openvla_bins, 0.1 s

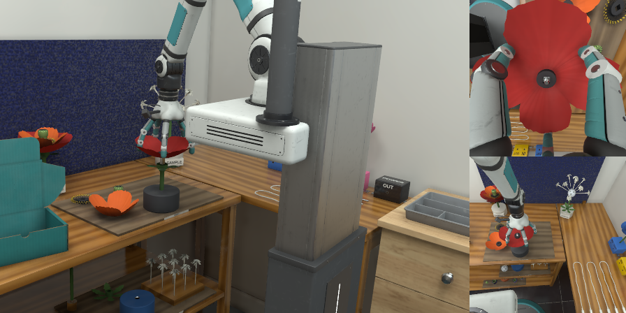R -214 -33 1701, -6 96 28, 0 -28 96, 151, tips 0 -89 146, 82 -28 147, 49 67 148, -46 64 149, -78 -24 148. Camera 641, 6 -96 -26

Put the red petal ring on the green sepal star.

127 133 130 128 128 128 244 128 126 128 130 127 128 128 129 128 127 128 128 126 129 128
